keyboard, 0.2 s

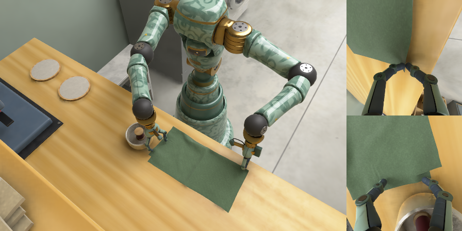R -99 826 434, 20 95 -24, -78 0 -63, 54, tips 0 -32 97, 0 32 97. L 194 827 341, -9 92 -39, 55 37 75, 0, tips 0 7 96, 0 -4 95. Camera 845, -5 83 56, 100 5 0

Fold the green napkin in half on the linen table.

R> w1
